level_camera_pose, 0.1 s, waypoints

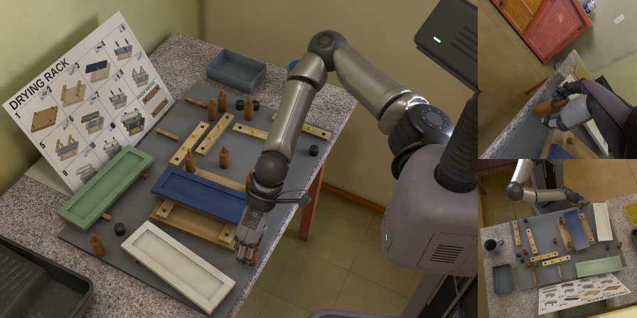R 42 998 601, 0 100 0, -48 0 -88, 37, tips 13 14 104, 20 64 105, 6 64 105, -8 34 55. Base. Camera 1055, 1 75 66, 100 -1 0
R510749400500600500452500412037t500500500i500500500m500500500r500500500 B500500500

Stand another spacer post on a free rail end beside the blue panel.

R511749400500600500453500412028t500505500i500495500m500495500r500500499
